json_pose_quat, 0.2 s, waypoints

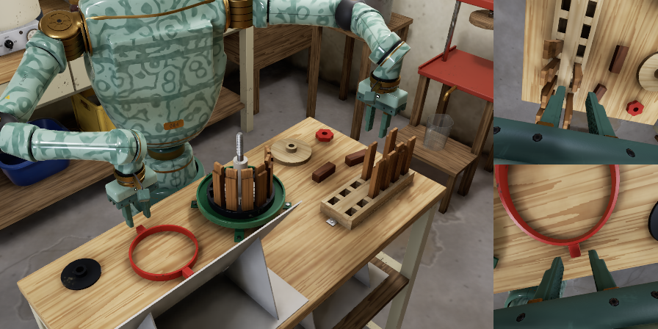R 455 -181 58, 0 0 -100, 35 -94 0, 38. L 521 429 191, 0 0 -100, -94 -35 0, 31. Base. Camera 1391 -283 921, -73 30 -61, 39 92 -1
{"right": {"position": [0.455, -0.181, 0.058], "rotation": [0.001, 0.984, 0.177, 0.001], "gripper": 0.038}, "left": {"position": [0.521, 0.429, 0.191], "rotation": [0.001, 0.821, -0.571, 0.000], "gripper": 0.031}, "base": [0.000, 0.000, 0.000]}

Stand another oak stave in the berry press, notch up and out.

{"left": {"position": [0.521, 0.428, 0.181], "rotation": [0.000, 0.820, -0.572, 0.000]}}
